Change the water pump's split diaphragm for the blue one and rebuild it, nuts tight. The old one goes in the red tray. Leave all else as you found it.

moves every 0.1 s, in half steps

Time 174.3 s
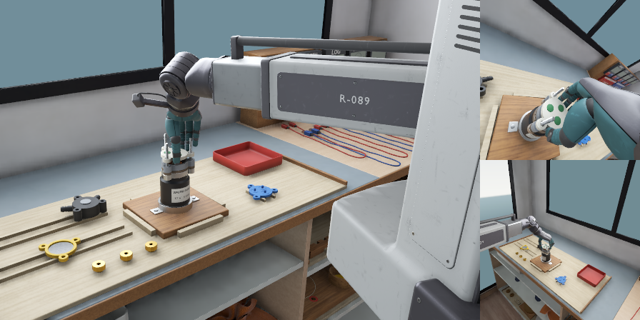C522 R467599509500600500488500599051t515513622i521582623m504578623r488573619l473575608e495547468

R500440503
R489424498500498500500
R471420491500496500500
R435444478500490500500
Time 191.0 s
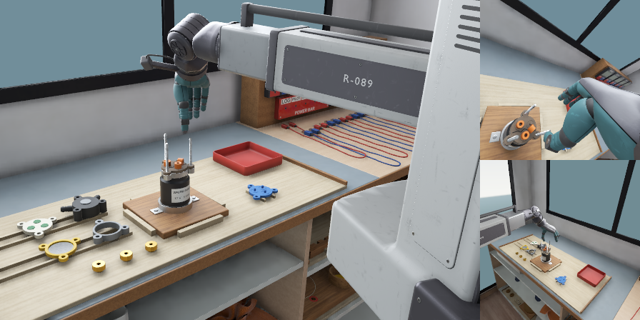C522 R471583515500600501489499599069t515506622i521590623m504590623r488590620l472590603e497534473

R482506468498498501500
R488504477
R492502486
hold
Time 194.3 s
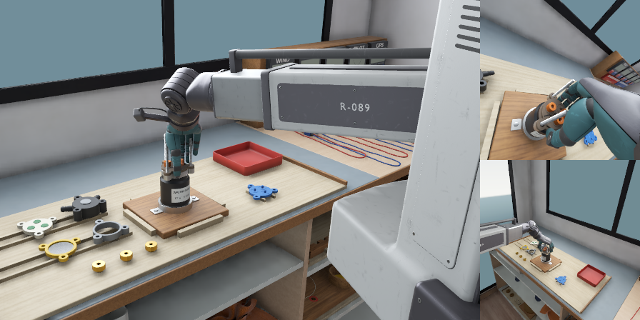C522 R467607509499600500488500599054t514512622i521583623m504580623r488579620l472587605e495554468

Rt501502500i500493500r500496500l501493502
Rt501510499i500490500m500497499l501492502
Rt501517498i500488500m500495499
hold
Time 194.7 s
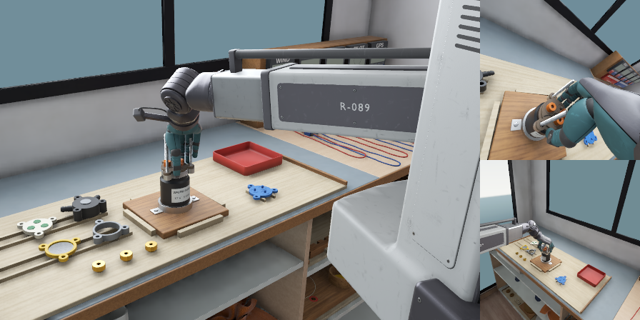C522 R467607509499600500488500599053t514513622i521582623m504579623r488576620l473578607e495554468

Rt502517497i499485499m500492499r500497500l500497500
R501498502r500496500l500497500
R501494502503500498500
R501492502m501493499
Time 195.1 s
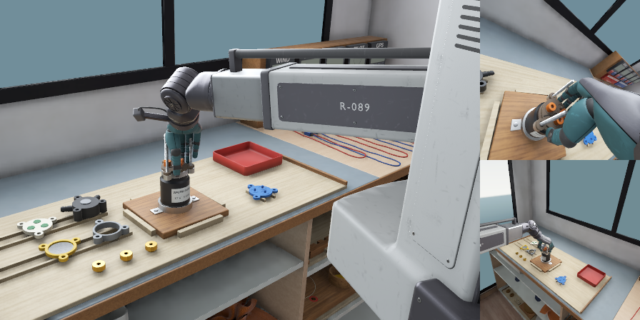C522 R467607509500600501488499599051t515513622i521581623m503578623r488572620l473574607e495553468

R501490502503500498500
R501488502506502498500
R500490500
R500492500504500499500
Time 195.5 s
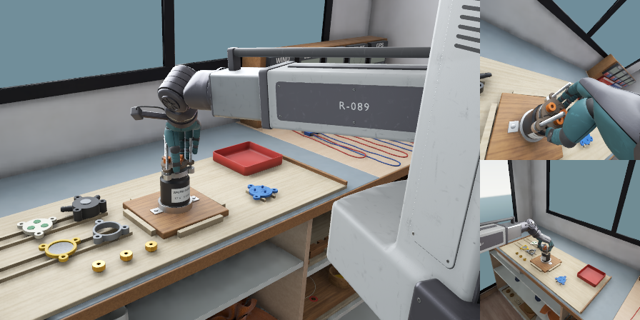C522 R467605509501600504489496599051t515513622i521581623m504578623r488572620l473574607e494552466

R501494502
hold
hold
hold
R501494502
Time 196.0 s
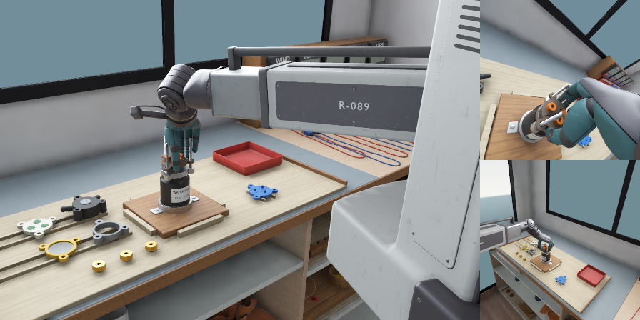C522 R467604509501600505488495599051t515513622i521581623m504578623r488572620l473574607e494552466

R501488502
R501480502
R501476502
R501468502
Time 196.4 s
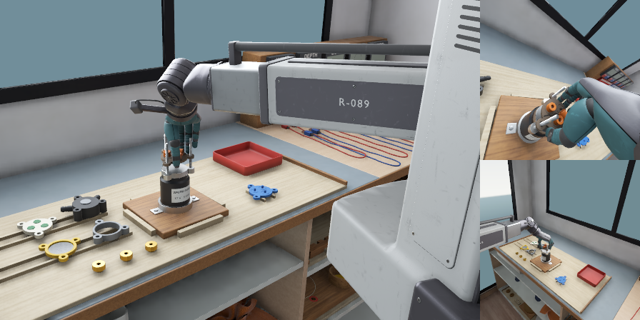C522 R467601509501600505488495599052t515513622i521581623m504578623r488572620l473574607e494549466

R501464502
R501460502
R501456502t500517497i500485499
R501452502
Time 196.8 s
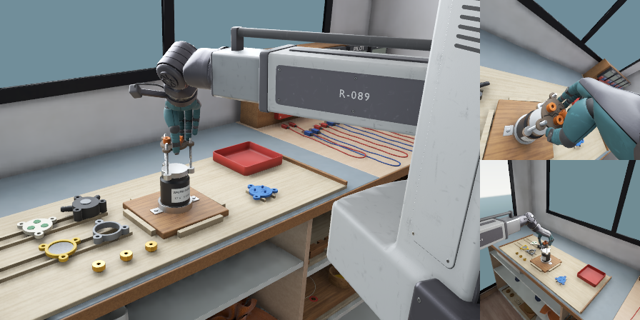C522 R467592509501600505488495599052t515513622i521581623m504578623r488572620l473574607e494542466

R502448503
R505448511
R512452521500502500500
R521468536
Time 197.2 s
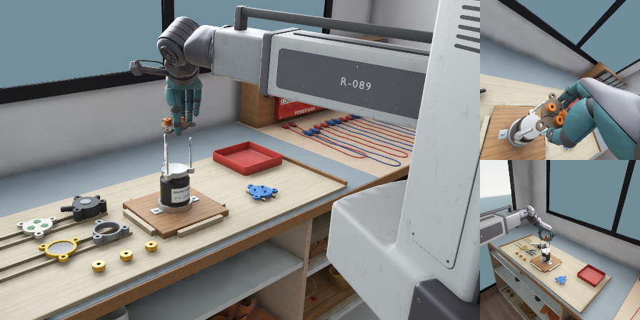C522 R468581511501600505489495599052t514513623i522581623m504578623r488572620l473574607e495533467

R527486552500502500500
R533502563500504500500
R535512566502504499500
R538518569502506499500
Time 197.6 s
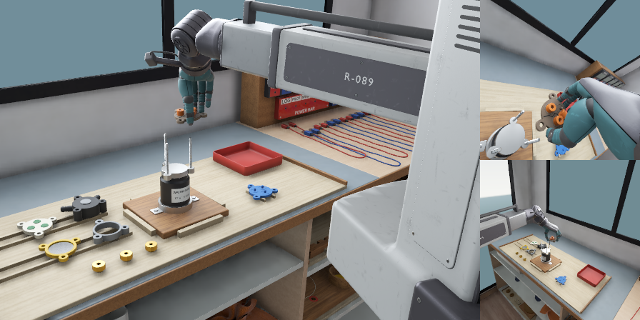C522 R474581523501600505491495599052t514513623i522581623m504578623r488572620l473574607e499533477

R540524572502506499500t502517497
R540528572502506499500
R540532570502506499500
R540534572503506500500
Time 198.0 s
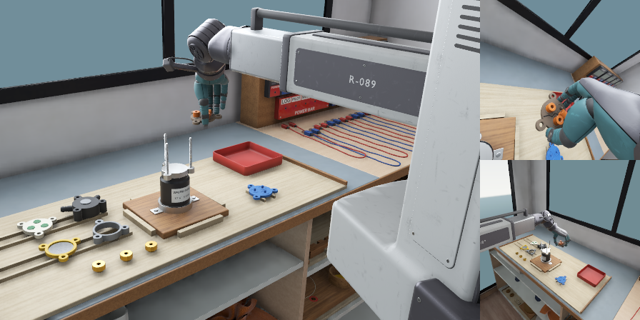C522 R483587537502600506495494600052t514513623i522581623m504578623r488572620l473574607e504538490

R540536572503508500500
R540534570502508499500
R539536568502508499500
R538538569502508499500
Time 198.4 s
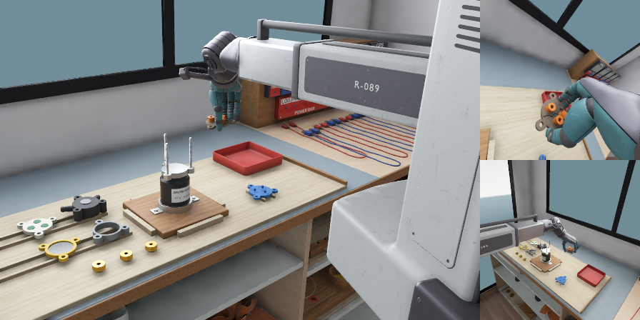C522 R491594552503600507501493600052t514513623i522581623m504578623r488572620l473574607e508545502

R538540569503506500500
R539542568503506500500
R538542566502506499500
R537542565502506499500
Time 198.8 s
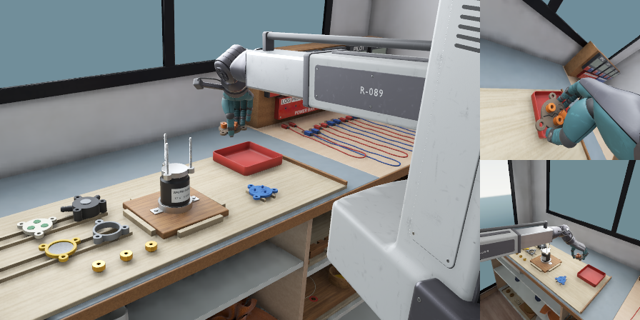C522 R498603566504600507505492600052t514513623i522581623m504578623r488572620l473574607e513552515

R535542561503506500500
R531540557503506500500
R530538552502506499500
R526534546t503517496
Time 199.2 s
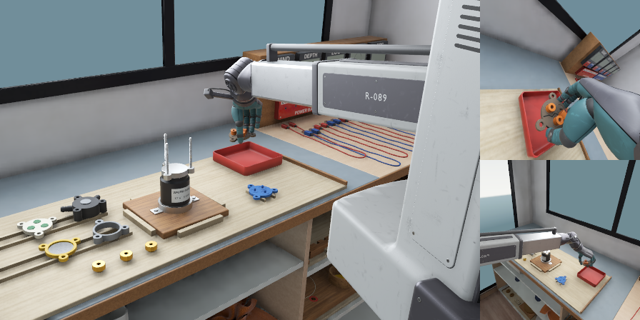C522 R505612579504600508510491599052t514513623i522581623m504578623r488572620l473574607e516560526

R524534540502502499500
R519530533502502499500
R516526528
R512524521
